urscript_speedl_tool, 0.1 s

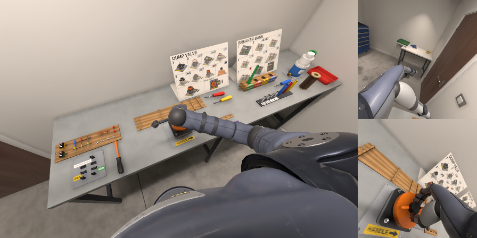R 8 617 393, 25 97 6, -23 0 97, 27, tips 15 24 124, 24 67 126, 6 66 125, -10 43 56, -22 41 51. L -506 150 99, -65 54 53, 63 0 78, 96, tips 15 12 123, 21 -106 124, 4 -106 125, -13 -107 122, -28 -104 102. Base. Head -22 57. Camera 1613, 0 84 54, 100 0 0

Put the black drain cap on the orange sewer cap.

speedl(in_tool([0.000, 0.000, 0.000, 0.00, 0.00, 0.00]), a=5) # right
rq_move(171) # right
set_thumb([-0.001, -0.009, 0.000]) # right
set_index([-0.001, 0.016, 0.001]) # right
set_middle([0.000, 0.015, 0.002]) # right
set_ring([0.000, 0.000, 0.000]) # right
set_little([0.000, 0.000, 0.000]) # right
speedl(in_tool([0.000, 0.000, 0.000, 0.00, 0.00, 0.00]), a=5) # left
rq_move(0) # left
set_thumb([0.000, 0.000, 0.000]) # left
set_index([0.000, 0.000, 0.000]) # left
set_middle([0.000, 0.000, 0.000]) # left
set_ring([0.000, 0.000, 0.000]) # left
set_little([0.000, 0.000, 0.000]) # left
set_base([0.000, 0.000, 0.00])
set_head([0.00, 0.00])
